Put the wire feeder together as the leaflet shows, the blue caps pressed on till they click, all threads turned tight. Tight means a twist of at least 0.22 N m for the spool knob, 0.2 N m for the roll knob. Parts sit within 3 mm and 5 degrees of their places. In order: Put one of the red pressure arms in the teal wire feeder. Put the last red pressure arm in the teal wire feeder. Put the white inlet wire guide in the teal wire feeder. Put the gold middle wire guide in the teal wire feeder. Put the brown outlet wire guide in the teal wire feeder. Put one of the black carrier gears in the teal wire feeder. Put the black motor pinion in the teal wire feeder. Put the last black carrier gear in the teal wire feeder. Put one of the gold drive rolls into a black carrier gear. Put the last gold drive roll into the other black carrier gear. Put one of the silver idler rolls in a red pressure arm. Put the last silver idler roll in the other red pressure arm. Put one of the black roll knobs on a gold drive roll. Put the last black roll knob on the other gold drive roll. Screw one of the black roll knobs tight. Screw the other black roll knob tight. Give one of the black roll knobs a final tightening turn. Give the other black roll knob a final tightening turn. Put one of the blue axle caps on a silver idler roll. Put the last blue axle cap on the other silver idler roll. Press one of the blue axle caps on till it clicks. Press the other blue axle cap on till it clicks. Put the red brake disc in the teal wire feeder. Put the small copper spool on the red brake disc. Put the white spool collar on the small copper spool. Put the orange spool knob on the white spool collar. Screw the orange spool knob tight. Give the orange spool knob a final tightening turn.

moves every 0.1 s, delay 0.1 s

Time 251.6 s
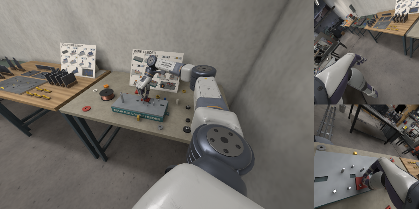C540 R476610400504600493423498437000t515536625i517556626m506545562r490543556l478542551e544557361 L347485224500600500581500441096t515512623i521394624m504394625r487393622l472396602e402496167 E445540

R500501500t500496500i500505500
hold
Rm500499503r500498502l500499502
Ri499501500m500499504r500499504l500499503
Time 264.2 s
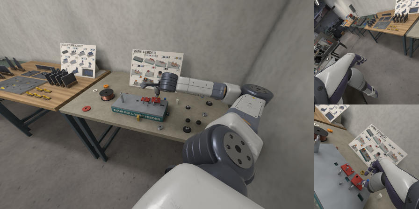C540 R495598393487595528479470593008t515531624i515563625m507544574r490540566l478539559e587568334 L347485224500600500581500441096t515512623i521394624m504394625r487393622l472396602e402496166 E445540

R501506500
R501506500500498501500
hold
hold
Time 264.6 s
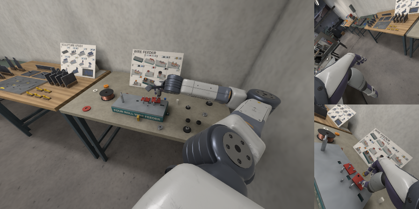C540 R495600392485595528474469591008t515531624i515563625m507544574r490540566l478539559e589569332 L347485224500600500581500441096t515512623i521394624m504394625r487393622l472396602e402496166 E445540

hold
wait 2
R500512499500500499500
R499522498499500499500
R499524498499500499500
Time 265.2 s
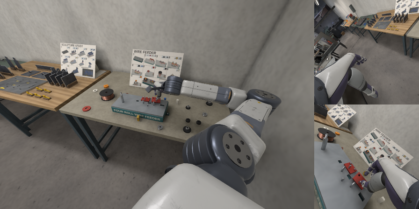C540 R495604392485595527474470592008t515531624i515563625m507544574r490540566l478539559e589569332 L347485224500600500581500441096t515512623i521394624m504394625r487393622l472396602e402496166 E445540

R499516500
R500508500
hold
hold
